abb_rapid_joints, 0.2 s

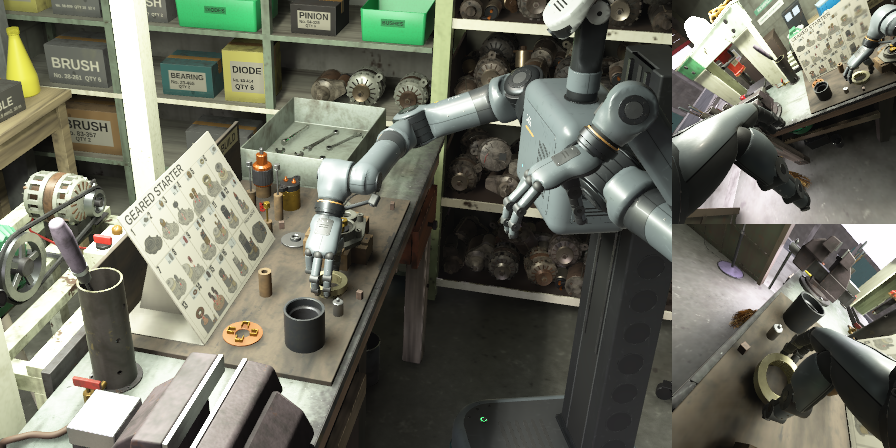R joints 55 36 -59 99 66 -57 -1, 570 53 840, 1 1 -100, 38 92 1, 75, tips 17 0 124, 28 92 125, 6 91 124, -13 41 67. L joints -40 66 101 139 114 -107 23, 248 422 1176, 0 1 -100, -100 0 0, 96, tips 17 13 122, 29 -106 123, 6 -107 125, -18 -107 121. Torso joints 589. Base. Camera 677 1584 1848, -7 -87 -49, -100 8 -1
T_ROB_R: MoveAbsJ [55.4,35.9,-59.2,98.6,66.2,-56.6,-1.2], vmax, fine, tool0;
T_ROB_R: g_MoveTo 75.0;
T_ROB_R: Set_thumb [16.9,0.4,123.6];
T_ROB_R: Set_index [27.7,92.3,125.0];
T_ROB_R: Set_middle [5.6,91.5,124.4];
T_ROB_R: Set_ring [-13.1,40.6,66.8];
T_ROB_L: MoveAbsJ [-39.5,65.5,100.6,139.3,113.7,-106.7,23.1], vmax, fine, tool0;
T_ROB_L: g_MoveTo 96.0;
T_ROB_L: Set_thumb [16.9,12.7,122.0];
T_ROB_L: Set_index [29.1,-106.0,123.5];
T_ROB_L: Set_middle [5.6,-106.9,124.6];
T_ROB_L: Set_ring [-18.0,-107.0,121.0];
Set_torso [589.1];
Set_base [0.0,0.0,0.0];

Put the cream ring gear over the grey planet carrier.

T_ROB_R: g_MoveTo 57.1;
T_ROB_R: Set_thumb [17.8,21.0,124.2];
T_ROB_R: Set_index [27.2,83.5,125.6];
T_ROB_R: Set_middle [5.6,81.4,123.9];
T_ROB_R: Set_ring [-13.1,40.6,64.3];
